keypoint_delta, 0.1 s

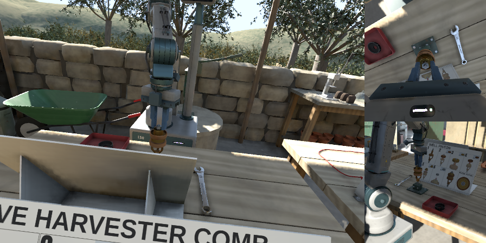R -49 256 560, 0 100 -1, 93 0 -36, 26. Base. Camera 442, 4 39 92, 99 -10 0

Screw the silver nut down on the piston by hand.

R500499500524500491476500509 B500500500
